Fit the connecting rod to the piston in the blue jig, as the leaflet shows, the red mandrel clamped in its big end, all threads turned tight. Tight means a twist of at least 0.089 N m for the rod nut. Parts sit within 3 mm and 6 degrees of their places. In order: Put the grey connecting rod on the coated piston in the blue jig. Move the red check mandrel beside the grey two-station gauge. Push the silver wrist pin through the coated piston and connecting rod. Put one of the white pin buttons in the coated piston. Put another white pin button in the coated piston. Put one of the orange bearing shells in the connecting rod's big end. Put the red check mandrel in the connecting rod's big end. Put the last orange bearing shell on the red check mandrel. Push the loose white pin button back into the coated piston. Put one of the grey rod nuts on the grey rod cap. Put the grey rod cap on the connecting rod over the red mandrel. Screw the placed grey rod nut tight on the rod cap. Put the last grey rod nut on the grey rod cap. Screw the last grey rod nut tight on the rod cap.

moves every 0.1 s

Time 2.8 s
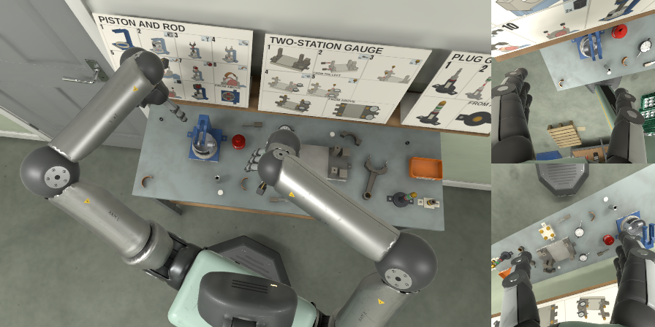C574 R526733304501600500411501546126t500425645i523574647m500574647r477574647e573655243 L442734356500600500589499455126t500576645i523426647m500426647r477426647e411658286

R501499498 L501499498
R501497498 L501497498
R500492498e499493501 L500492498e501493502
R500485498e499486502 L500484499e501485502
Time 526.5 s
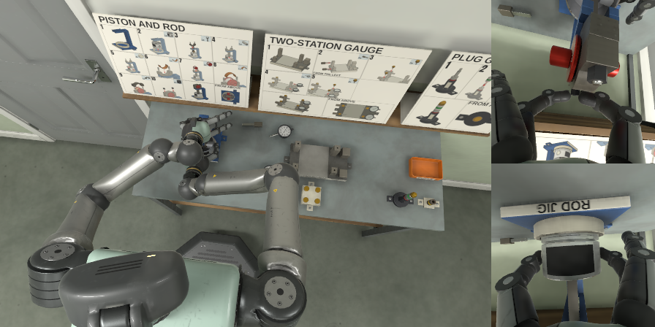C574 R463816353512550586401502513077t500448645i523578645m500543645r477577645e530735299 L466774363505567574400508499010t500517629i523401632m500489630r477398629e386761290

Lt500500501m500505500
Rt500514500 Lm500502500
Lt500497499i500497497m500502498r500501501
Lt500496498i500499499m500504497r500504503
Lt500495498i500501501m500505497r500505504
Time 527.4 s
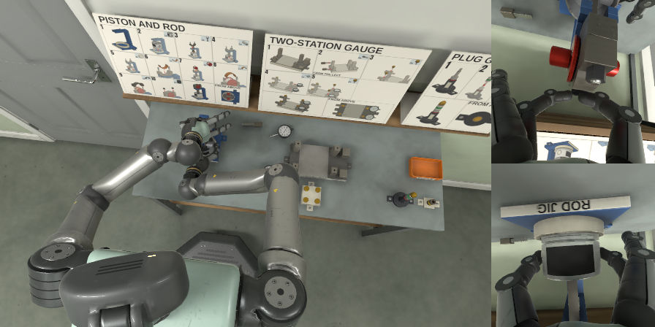C574 R463816353512550586401502513077t500448645i523578645m500543645r477577645e530735299 L466774363509567573400508505007t500516629i523405635m500492631r477406637e386761289

L499499500500530500500t500493496i500507505m500510494r500504503
L498499500500534500500e493512480
Rt500514500 L498500501500535500500t500492496i500504503m500511494r500505503
L499500501500535500500i500499499r500504502
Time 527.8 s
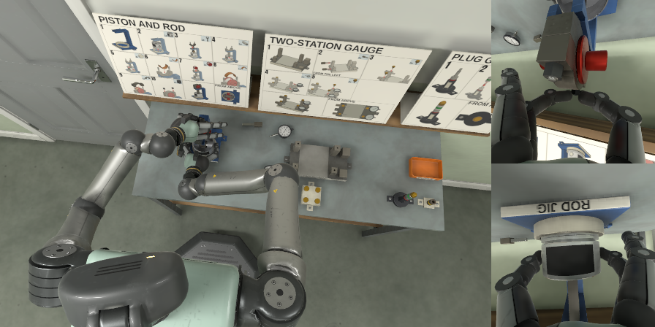C574 R463816353512550586401502513077t500448645i523578645m500543645r477577645e530735299 L466774363543567560415508553007t500516629i523413641m500492631r477411640e381765282

L499500502500535500500
Rt500515500 L500500502499535501500i500499499r500504502
L500500502499531500500i500503501r500506503e485474524
L501500501500517500500i500505503
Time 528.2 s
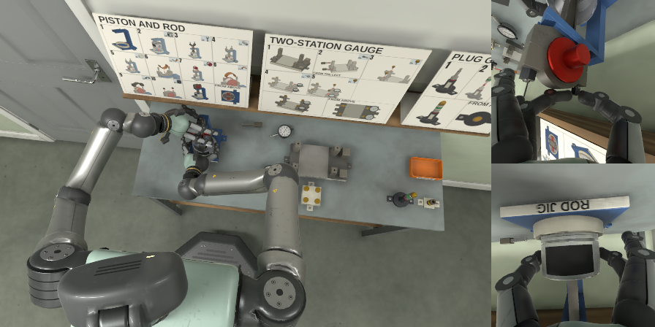C574 R463816353512550586401502513077t500448645i523578645m500543645r477577645e530735299 L465774363566567534448508585007t500516629i523413641m500491631r477417643e373756290

L501500501500505500500i500505503r500505502
L502500500t500493496i500506503m500511493r500504502
Rt500515499 Li500503502
hold
Rt500514499 Lt500495497i500501500m500508495
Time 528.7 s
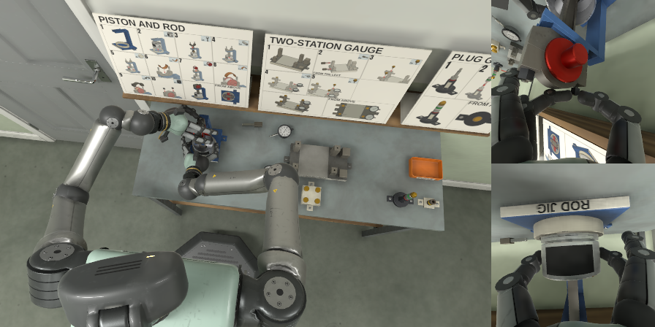C574 R463816353512550586401502513077t500448645i523578645m500543645r477577645e530735299 L465774363566567533449508586007t500516629i523418644m500491631r477422645e372755291

Lt500499499i500501500m500503499r500499500
Lt500501500i500500499m500500501r500499499
Lm500499500
Rt500515500 Lt500502500
Li500499500m500498500
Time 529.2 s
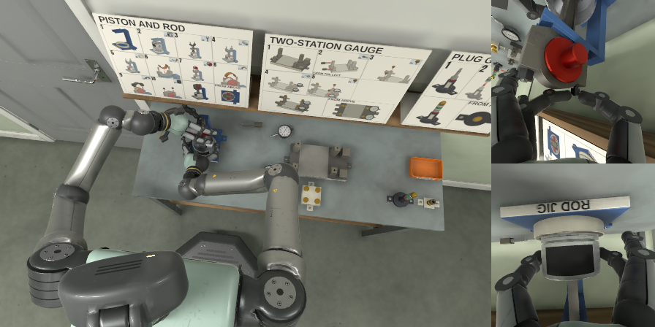C574 R463816353512550586401502513077t500448645i523578645m500543645r477577645e530735299 L466774363566567533449508586009t500516629i523419643m500490631r477421644e372755291

Lt500504500m500496500
hold
Lm500497500
Lt500499500i500493496m500497500r500491496
